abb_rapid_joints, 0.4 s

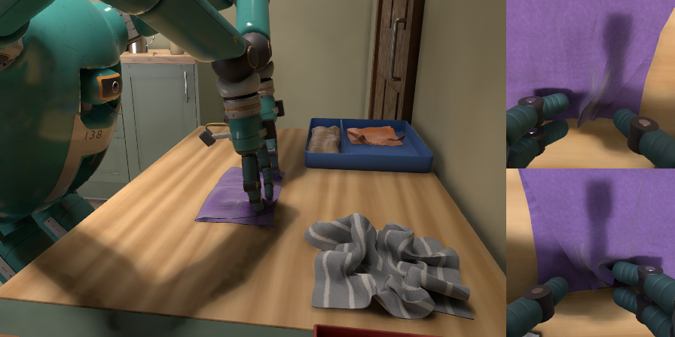R joints 128 65 -111 112 88 -57 -17, 516 -171 32, 17 1 -99, -1 100 1, 35, tips 0 -27 146, 12 25 147, -12 26 147. L joints 133 38 -109 98 95 -59 -4, 513 4 33, 17 1 -99, -1 100 1, 35, tips 0 27 146, 12 -25 147, -12 -25 146. Torso joints 372. Base. Camera 626 -845 318, -17 93 -32, 98 18 -1
T_ROB_R: MoveAbsJ [128.3,65.5,-111.4,112.3,88.0,-57.5,-17.5], vmax, fine, tool0;
T_ROB_R: g_MoveTo 35.2;
T_ROB_R: Set_thumb [0.0,-26.8,145.7];
T_ROB_R: Set_index [11.5,25.3,146.6];
T_ROB_R: Set_middle [-11.5,25.6,146.9];
T_ROB_L: MoveAbsJ [132.8,37.7,-109.1,97.9,95.4,-59.3,-4.0], vmax, fine, tool0;
T_ROB_L: g_MoveTo 35.3;
T_ROB_L: Set_thumb [0.0,27.0,145.5];
T_ROB_L: Set_index [11.5,-25.4,146.6];
T_ROB_L: Set_middle [-11.5,-25.4,146.3];
Set_torso [371.6];
Set_base [0.0,0.0,0.0];

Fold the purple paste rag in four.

T_ROB_R: MoveAbsJ [129.5,65.5,-109.3,108.6,96.5,-61.9,-24.3], vmax, fine, tool0;
T_ROB_R: g_MoveTo 46.5;
T_ROB_R: Set_thumb [0.0,-32.9,145.7];
T_ROB_R: Set_index [11.5,32.0,146.7];
T_ROB_R: Set_middle [-11.5,31.9,147.0];
T_ROB_L: MoveAbsJ [132.7,39.0,-105.9,94.5,102.3,-63.4,-11.0], vmax, fine, tool0;
T_ROB_L: g_MoveTo 47.4;
T_ROB_L: Set_thumb [0.0,33.2,145.5];
T_ROB_L: Set_index [11.5,-32.1,146.6];
T_ROB_L: Set_middle [-11.5,-32.1,146.3];
Set_base [0.1,0.1,0.0];
